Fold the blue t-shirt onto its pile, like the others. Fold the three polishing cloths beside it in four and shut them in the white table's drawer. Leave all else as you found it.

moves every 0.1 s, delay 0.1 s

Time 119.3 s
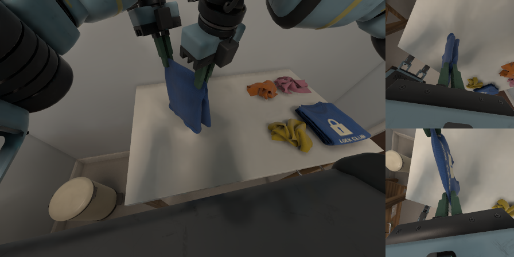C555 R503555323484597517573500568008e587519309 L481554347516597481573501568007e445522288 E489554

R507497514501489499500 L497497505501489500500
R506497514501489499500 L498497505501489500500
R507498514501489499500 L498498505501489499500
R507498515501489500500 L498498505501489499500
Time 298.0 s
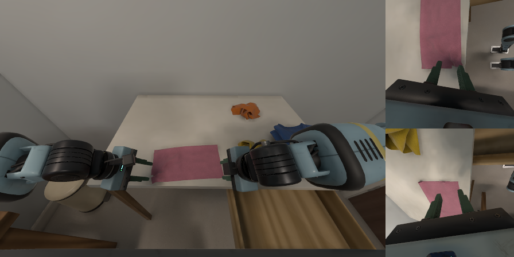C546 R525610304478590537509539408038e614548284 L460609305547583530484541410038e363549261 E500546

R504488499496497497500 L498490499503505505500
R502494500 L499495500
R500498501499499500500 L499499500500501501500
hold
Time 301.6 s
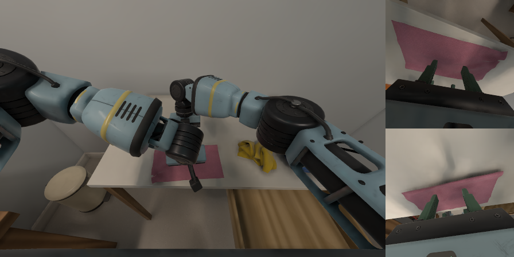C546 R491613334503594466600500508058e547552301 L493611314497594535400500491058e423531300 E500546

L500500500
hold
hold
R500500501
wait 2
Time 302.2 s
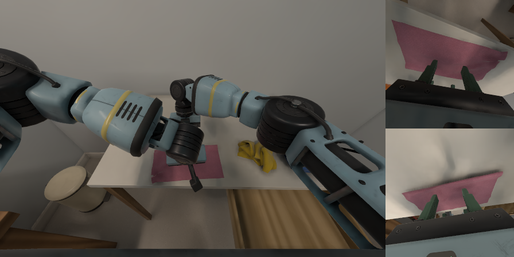C546 R491613334503594466600500508058e547551301 L493611314497594534400500491058e423531300 E500546

hold
R500504500500499500500 L500503499
R500508499 L500508499
R499512499500499500500 L500512498
R499514499500498500500 L500514497499499500500
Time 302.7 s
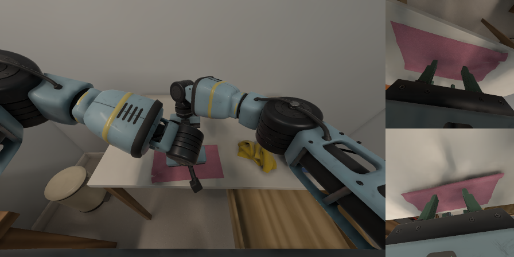C546 R491615334503594466600500509058e547553301 L493613314497594534400500491058e424532300 E500546

R499512499 L500513497
R500508499500499500500 L500509498e503503501
R500505500e498499500 L500504499
R500502500
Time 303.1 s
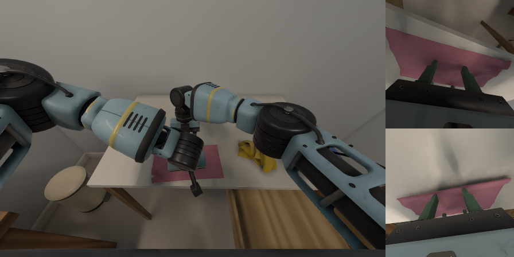C546 R491619333504594466599500511058e546555301 L493618313497594533401500490058e425535301 E500546

hold
hold
L500501500
R500501500
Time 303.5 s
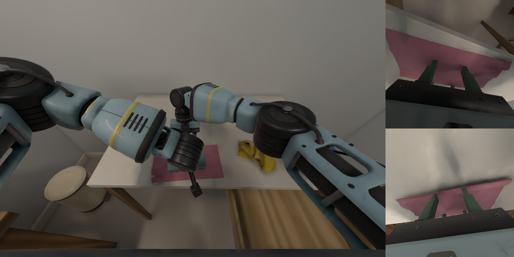C546 R491620333504594466599500511058e545555301 L493618313497594533400500490058e425534301 E500546

R500502499 L500502501
R500503499 L500503501
R500504499 L500503501
R500504499 L500503501
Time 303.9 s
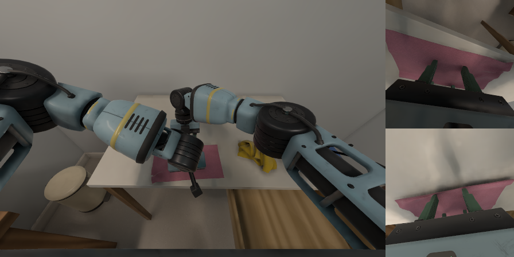C546 R491621333504594466599500511058e546555301 L493619313497594533401500490058e425535301 E500546

R500503498 L500503501
R501503498 L500502501
R501503499 L500502501
R500503499 L499503501
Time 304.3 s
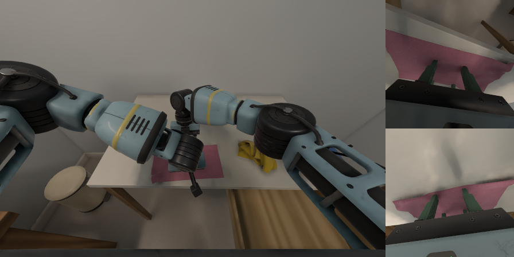C546 R491622332503594466599500511058e546556301 L493620314497594534401500490058e425536301 E500546

R500504499 L499504501
hold
hold
hold
R500503500499500500494 L500503501500500500494
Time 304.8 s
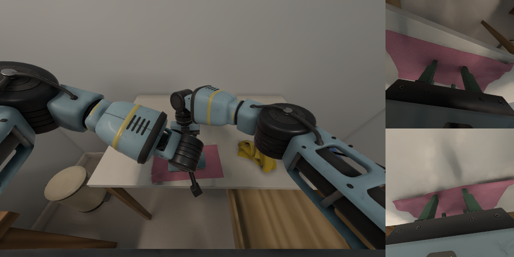C546 R491622332503594466599500511058e546556301 L493620314497594534401500490058e425536302 E500546

hold
hold
L499503500
R500503500500500499494 L499503500500500500494
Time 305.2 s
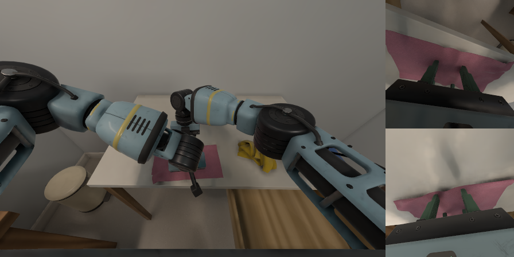C546 R491622332503594466599500511053e546556301 L493620314496594534400500490052e425536302 E500546

hold
hold
R501504500
R501504500500500500494 L500504500500500500494
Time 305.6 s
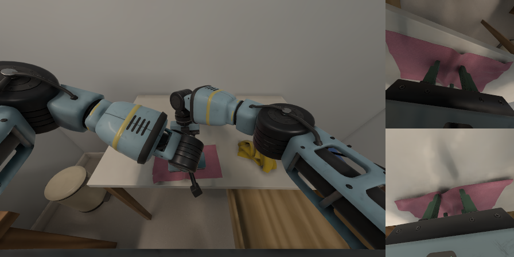C546 R491622332504594466599500511047e546556301 L493620314496594534400500490047e425536302 E500546

hold
hold
R500503500 L500503500
R500503500500500500493 L500503500499500500493
hold
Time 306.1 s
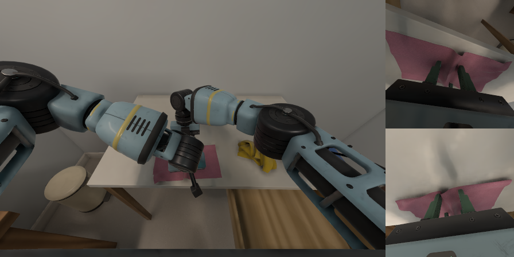C546 R491622332503594466599500511041e546556301 L493620314496594534401500490041e426536302 E500546

R501504501
hold
R501503501500500499495 L499504500500500500494
hold
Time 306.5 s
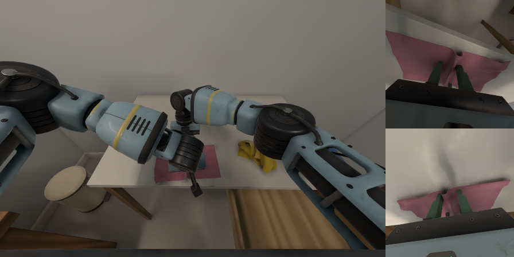C546 R491622333503594466599500511034e546556301 L493620314496594534400500490034e426536302 E500546

R500504500
hold
R500504500500500500493 L500504500499500500493
hold
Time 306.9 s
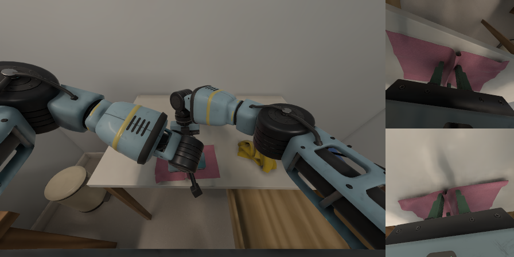C546 R491622333504594466599500511024e546556301 L493620314496594534400500490023e425536302 E500546

R501503501
hold
R501504500500500500494 L499503500500500500494
hold
hold
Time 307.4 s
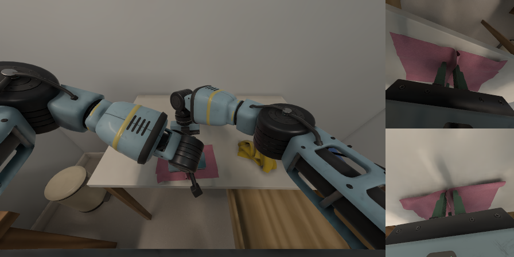C546 R491622333503594466599500511017e546556301 L493620314497594534400500490017e425536302 E500546

L499504500
R500503501499500499494 L499504500499500500493
hold
R500504500
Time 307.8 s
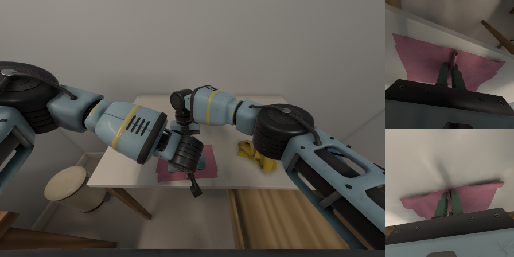C546 R491622333504594466599500511011e546556301 L493620314497594534400500490011e425536302 E500546

hold
R500504500500500500495 L500504500500499500494
R500504500500500500495 L499504500500499500494
hold
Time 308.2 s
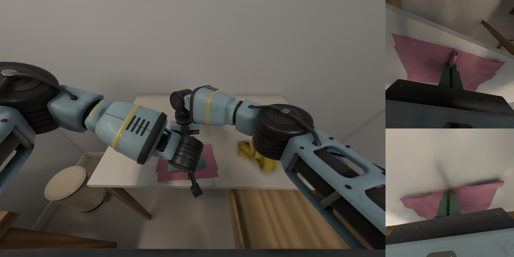C546 R491622333504594466599500511004e545556301 L493620314497594534401500489003e425536302 E500546

R501503501 L500503500
hold
L500504500
R501504500
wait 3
R501503501
hold
R501504500 L500503500
hold
hold
L500504500
R501503501
hold
R501504500
hold
hold
L500503500
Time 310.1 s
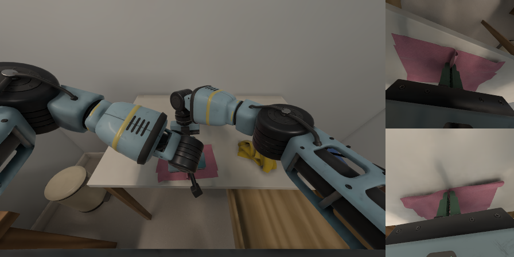C546 R491622333504594466599500511004e546556301 L493620314496594534401500489003e425536302 E500546

hold
R501503501 L500504500
hold
R501504500
hold
hold
hold
hold
L500503500
R501503501
L500504500
R501504500
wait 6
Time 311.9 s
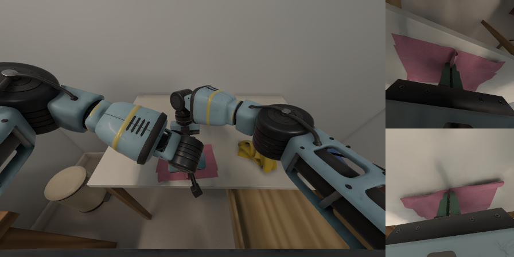C546 R491622333504594466599500511004e546556301 L493620314496594534401500489003e425536302 E500546

R501503501 L500503500
hold
R501504500 L500504500
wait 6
R501503501 L500503500
hold
hold
hold
R501500500 L500500500
R501497500 L500497500
R500491501 L500491500
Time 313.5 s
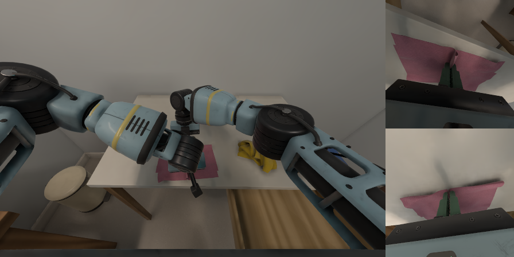C546 R491622332504594465599500511004e546556301 L493620314496594534401500489003e425536301 E500546

R499486500 L500487500
R500485499 L500486500
R500486499 L500486500
R500486500 L500486500
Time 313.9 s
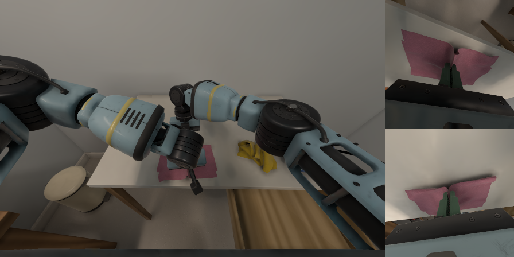C546 R491616332504594466599500511004e547554301 L493614314497594534401500489003e424534301 E500546

R500486500 L500486500
R500486500e502496500 L500486500e499489498
R500486499e501490501 L500487501e499489498
R500490499 L500489501
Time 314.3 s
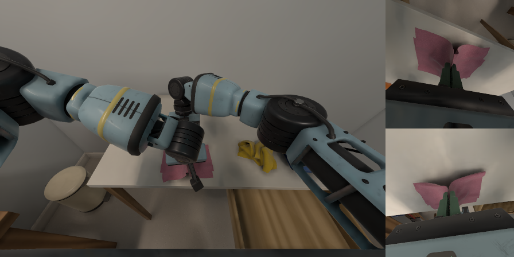C546 R491610332504594466599500511004e548551301 L493608314497594534401500489003e423530300 E500546

R500493500 L500492500
R500496500
hold
hold
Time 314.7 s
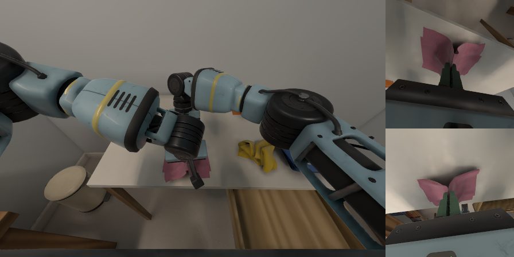C546 R491607332504594466599500511004e548548301 L493605314497594534401500489003e422527299 E500546

hold
L500500500
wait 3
R500495499 L500495500
R500489499 L500489500
R500483500 L500483500
R500479499 L500478500500501500500
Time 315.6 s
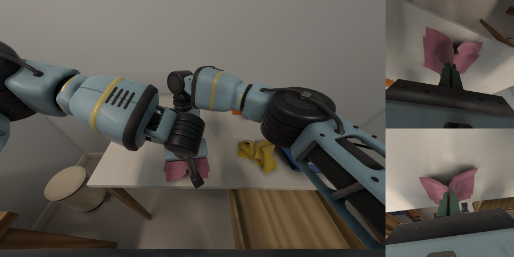C546 R491604332504594466599500511004e548547301 L493603314496594534401500489003e422526299 E500546

R500476499 L500476501
R500476499500501500500 L500476501e498486495
R501477500500504500500 L501478501500503500500e497487495
R504478500500507500500 L502478501500507500500e495487494
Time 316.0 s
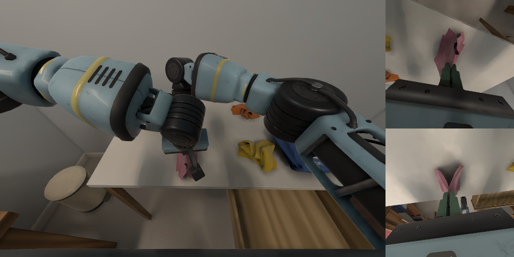C546 R491595332504594466599500510004e549542301 L493593314497594534400500490003e420521297 E500546

R508480499500509501500 L504480500500510500500e495490495
R512481500500511501500 L506481500500512500500
R515483500500512500500 L507483501500512500500
R516485499500511500500 L507485501500510500500
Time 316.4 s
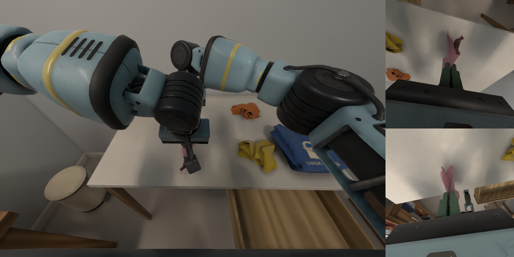C546 R494585332498594466600500496004e555537302 L495584314502594534400500505003e418516295 E500546

R514488500500508500500e519492499 L507488500500508500500
R510492500499505500500e511493499 L505492500500506500500
R505496499499503500500 L502496500
R501499500500501500500
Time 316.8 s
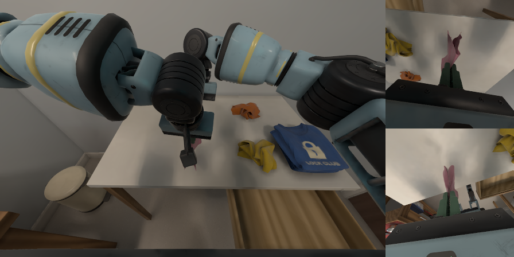C546 R500580332494594466599500484004e563534301 L497578314506594533402500517003e418515294 E500546

L500500500
hold
hold
hold
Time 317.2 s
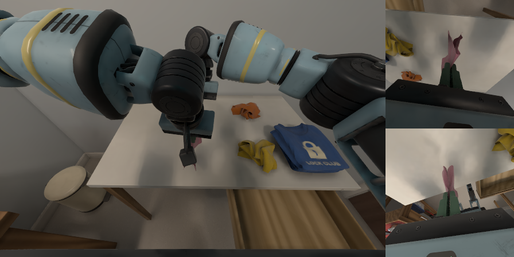C546 R501579332494594466598500483004e564533301 L497577314506594533402500518003e418515294 E500546

hold
hold
hold
hold
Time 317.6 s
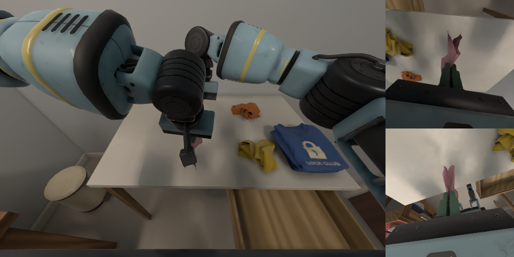C546 R501580332494594466599500483004e564534301 L497578314506594533402500518003e418515294 E500546

hold
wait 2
R505498499500503500500 L503498500500503500500
R511495498500506500500 L507495500500506500500
R518492498500509500500 L512492499500509500500
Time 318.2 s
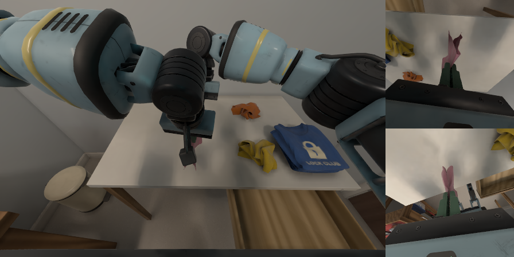C546 R502579331493594467598500480004e565533301 L498577314507594533402500521003e418515294 E500546

R522490497500512500500 L515491499500511500500
R524490496500513500500 L516491499500513500500
R525491496500513500500e532495493 L517492499500513500500
R525492496500513500500e531494491 L518492500500512500500e505498501
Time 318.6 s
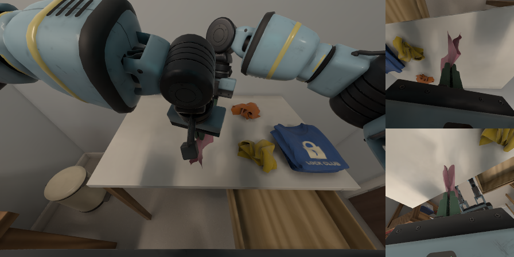C546 R512575330487594469593500463004e577532300 L505573313512594531407500538003e421515295 E500546

R525494496499512500500e530495490 L519493500500512499500e510499501
R526496495499512500500 L519496499500513500500
R527495496500513500500 L520496500501513500500
R528498496500513500500 L521498500500512499500
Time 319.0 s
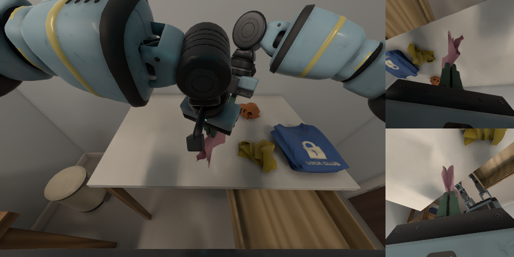C546 R523572328481594472584500445004e591530295 L513571313518594528416500555003e425515295 E500546

R529499496500512500500 L522499500500512499500
R529500495500512500500e530500483 L523500500500512500500
R529500495499512500500e528498482 L524500500500512500500
R530501495499511500500 L525500500500512500500
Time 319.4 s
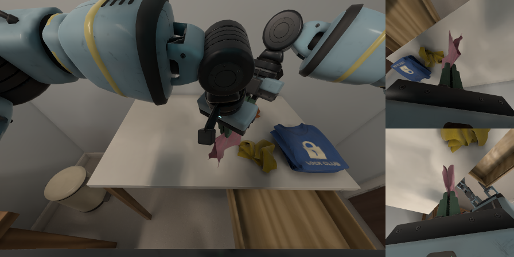C546 R536572326476594476572500430004e604531289 L523570313524594524428500569003e432518297 E500546

R530501495500511500500 L525501500500511500500
R530501495500511500500 L525501501501511499500
R530501495500511500500 L526501501501511499500
R529501494500510500500 L526502500500511500500e524504499
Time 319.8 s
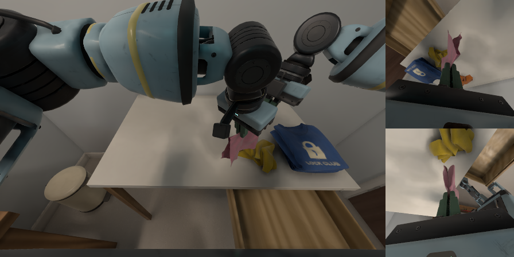C546 R549572324472594480558500419004e616532280 L534571313528594520442500581003e441521298 E500546

R529502494500510500500 L525502500500510500500
R524502496500508500500 L521501501500508500500
R516501497500505500500 L515501501500506500500
R508501499500503500500 L507501500
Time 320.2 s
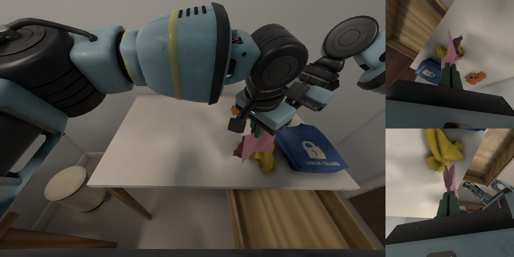C546 R561573322470594484547500412004e625534272 L544571314530594516453500588003e450523298 E500546

hold
hold
hold
hold
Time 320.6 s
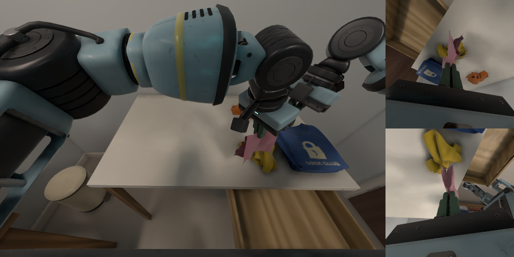C546 R562573322470594485545500411004e626535270 L546572313530594515455500589003e452524297 E500546

B500500494
B500500481
B500500466
B500500452
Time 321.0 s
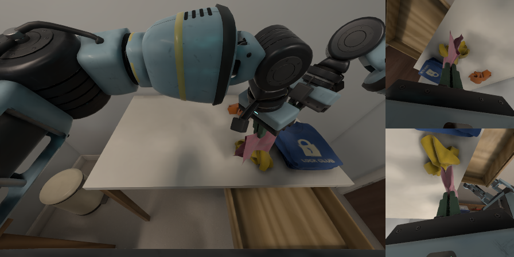C546 R562573322470594485545500411004e625535272 L546572313530594515455500589003e451524297 E500546

B500500442
B500500434
B500500430
L500500500 B500500430
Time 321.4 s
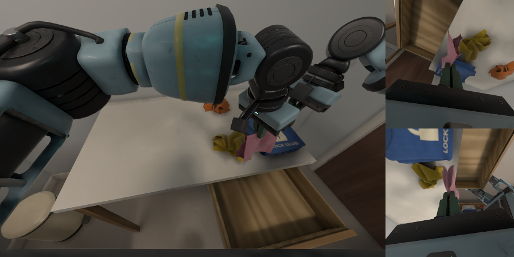C546 R562573322470594485545500411004e624535274 L546572313530594515455500589003e450524296 E500546

B500500434
B500500441
B500500452
B500500464
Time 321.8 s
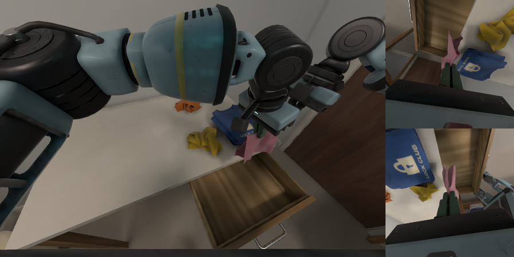C546 R562573322469594485545500411004e625535273 L546572313530594516455500589003e450524297 E500546

B500500478
hold
hold
B500500500
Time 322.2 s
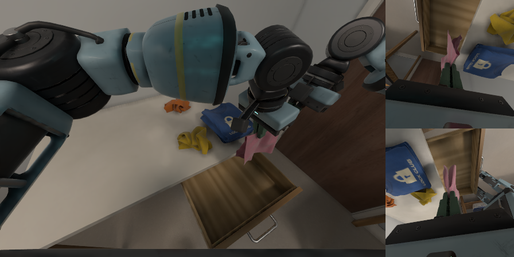C546 R562573322469594485545500411004e626535270 L546572313530594516454500589003e452524298 E500546

hold
hold
hold
hold
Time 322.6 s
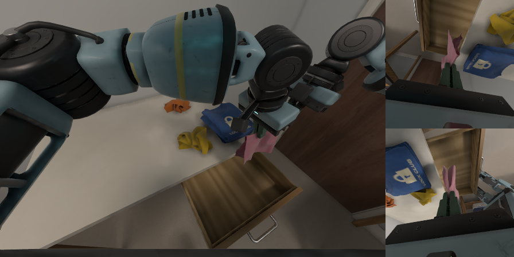C546 R562573322470594485545500411004e626535270 L546572313530594516455500589003e452524297 E500546

hold
hold
hold
hold
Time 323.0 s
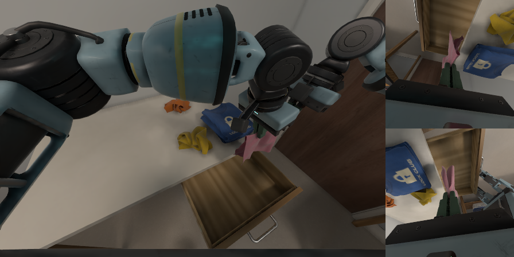C546 R562573322470594485545500411004e626535270 L546572313530594516455500589003e452524297 E500546

hold
hold
hold
hold
